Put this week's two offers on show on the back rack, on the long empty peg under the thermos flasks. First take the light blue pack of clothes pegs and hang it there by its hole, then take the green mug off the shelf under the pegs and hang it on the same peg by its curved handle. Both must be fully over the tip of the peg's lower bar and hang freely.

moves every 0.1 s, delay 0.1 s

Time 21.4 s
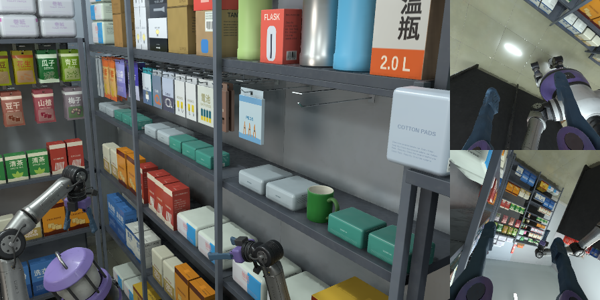C516 R501683586431529566434511426100e555744529 L368684619500600500598500478100e331666560

hold
R500498500 L500498500
R500494500e500494500 L500494500e500494500
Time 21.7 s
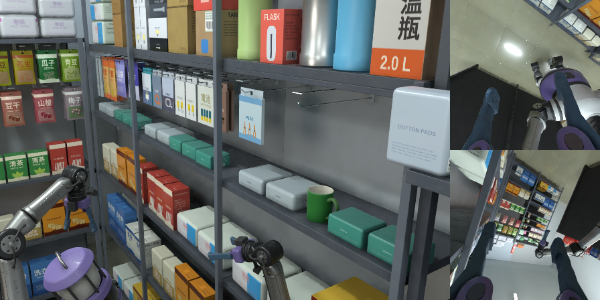C516 R501683586431529566434511426100e555744529 L368684619500600500598500478100e331666560

R500488500e500487499 L500488500e499486500
R500481500e500481499 L500482500e499480500
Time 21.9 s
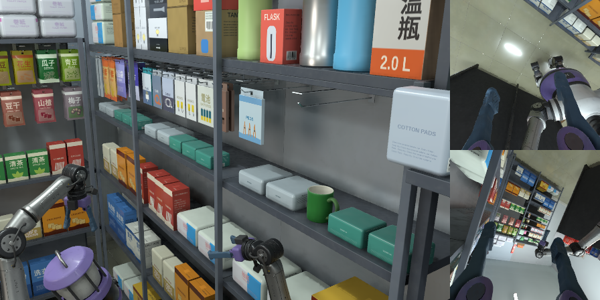C516 R501681586431529566434511426100e555742529 L368682620500600500598500478100e331666560

R500477500e500477501 L500477500e501479500
R500473500e499474504 L500473500e506478499
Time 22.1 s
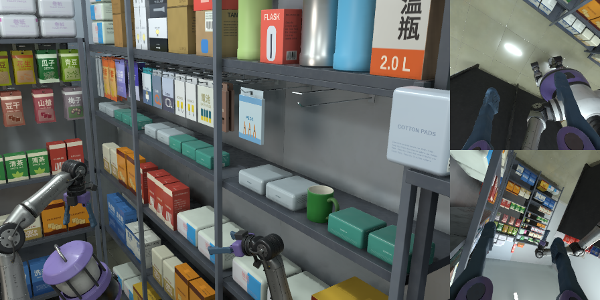C516 R501677586431529566434511426100e555738529 L368677619500600500598500478100e331661560

R500475500e499476503 L500475500e505479499
R500479500e500479501 L500479500e502479499
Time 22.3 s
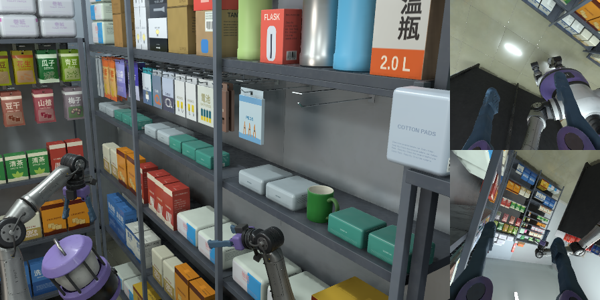C516 R501670586431529566434511426100e554732530 L368671620500600500598500479100e332656560

R500482500e500482499 L500482500e497481502
R500482500e500481499 L500481500e497481501
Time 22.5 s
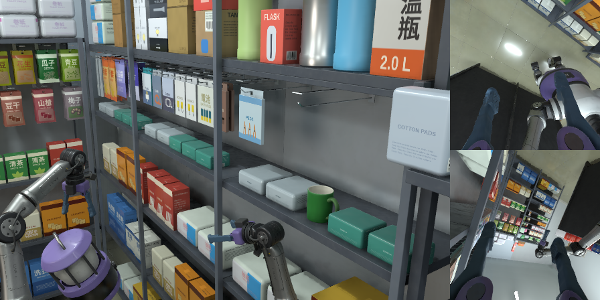C516 R501666586431529566434511426100e554728530 L368666619500600500598500478100e332652560

R500480500e500480499 L500480500e500480500
R500480500e500480500 L500479500e501479499
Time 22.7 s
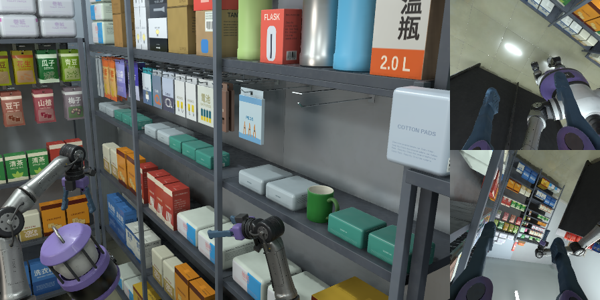C516 R501662586431529566434511426100e554724530 L368662620500600500598500478100e332648560

R500480500e500480500 L500480500e499480500
R500480500e500479500 L500480500e500479499
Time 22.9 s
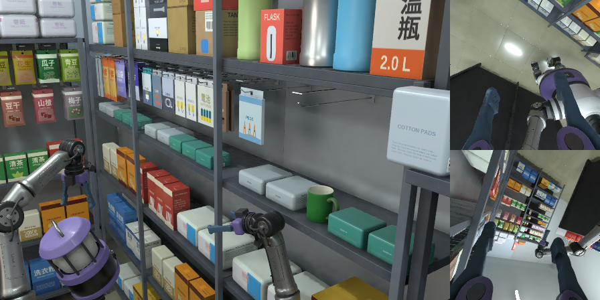C516 R501657586431529566434511426100e554719530 L368657619500600500598500478100e332643560

R500479500e500479500 L500480500e501479500
R500480500e500480499 L500480500e499480501
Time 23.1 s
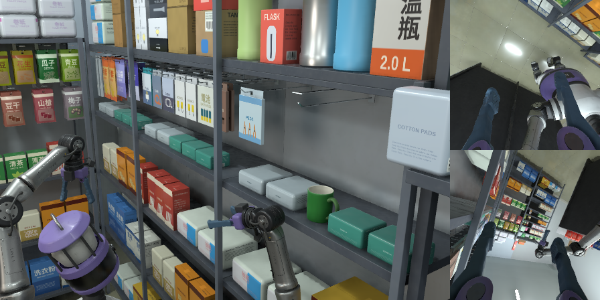C516 R501653586431529566434511426100e554714530 L368653620500600500598500478100e332638560

R500481500e500481499 L500480500e498481501
R500482500e500481499 L500481500e498480500
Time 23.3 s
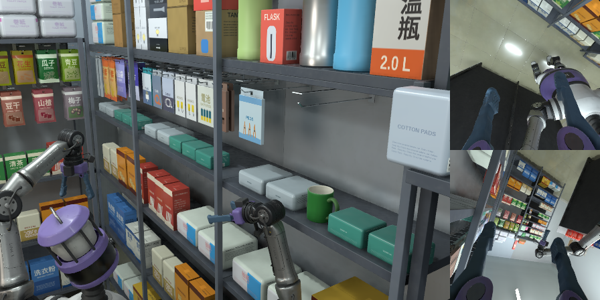C516 R501648586431529566434511426100e554710530 L368649619500600500598500478100e332634560

R500485500e501484497 L500485500e496480499
R500490500e501489496 L500491500e497486499
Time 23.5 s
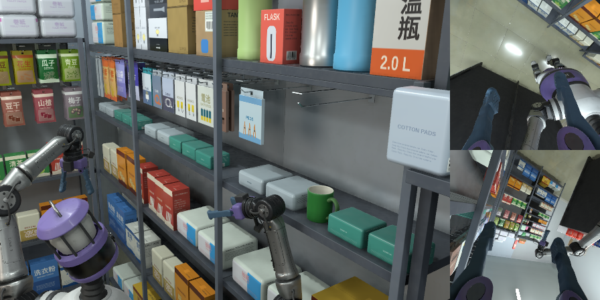C516 R501645586431529566434511426100e554706529 L368645619500600500598500478100e331629560

hold
hold
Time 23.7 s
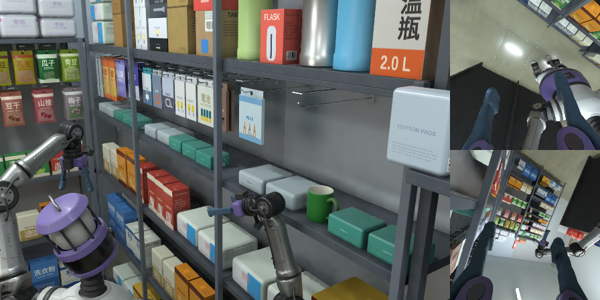C516 R501643586431529566434511426100e555703528 L368643619500600500598500478100e331626560

hold
hold
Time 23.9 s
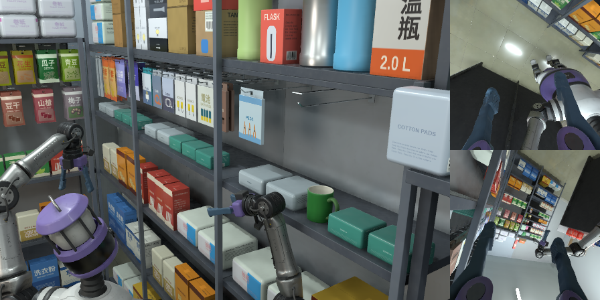C516 R501643586431529566434511426100e555703528 L368643620500600500598500478100e330626560

hold
hold
Re505495486
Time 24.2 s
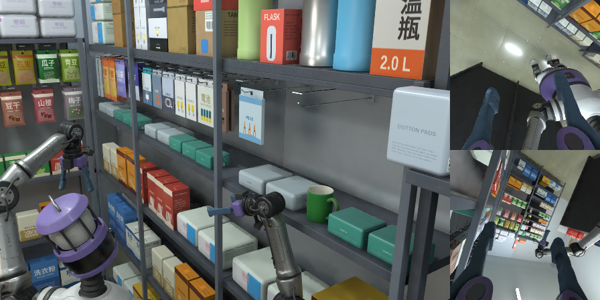C516 R501643586431529566434511426100e555703528 L368643619500600500598500478100e331626560

Re507491476
Re505490474
